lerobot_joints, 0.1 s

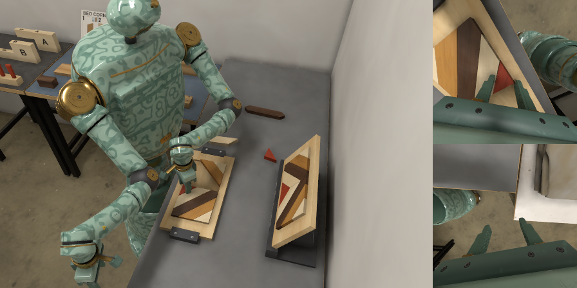R joints 52 -8 68 104 73 142 2, 354 -496 93, -2 0 -100, 66 -75 -1, 60. L joints 55 1 -85 98 92 -121 23, 303 -71 41, 0 -1 -100, -94 35 -1, 43. Torso joints 393. Base. Camera 867 -592 1063, -43 54 -72, 78 62 0
{"right_j1.pos": 52.4, "right_j2.pos": -7.8, "right_j3.pos": 68.4, "right_j4.pos": 103.7, "right_j5.pos": 73.2, "right_j6.pos": 142.3, "right_j7.pos": 2.4, "right_grip.pos": 55, "left_j1.pos": 54.9, "left_j2.pos": 1.3, "left_j3.pos": -84.8, "left_j4.pos": 98.4, "left_j5.pos": 92.2, "left_j6.pos": -120.9, "left_j7.pos": 23.0, "left_grip.pos": 39, "t1.pos": 393.0, "forward.pos": 0.0, "left.pos": 0.0, "turn_left.pos": 0.0}

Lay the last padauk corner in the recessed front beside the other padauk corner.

{"right_j1.pos": 52.4, "right_j2.pos": -7.8, "right_j3.pos": 68.4, "right_j4.pos": 103.7, "right_j5.pos": 73.2, "right_j6.pos": 142.3, "right_j7.pos": 2.5, "right_grip.pos": 55, "left_j1.pos": 56.1, "left_j2.pos": 1.5, "left_j3.pos": -84.7, "left_j4.pos": 99.4, "left_j5.pos": 94.1, "left_j6.pos": -121.8, "left_j7.pos": 23.7, "left_grip.pos": 43, "t1.pos": 393.0, "forward.pos": 0.1, "left.pos": 0.2, "turn_left.pos": 0.0}
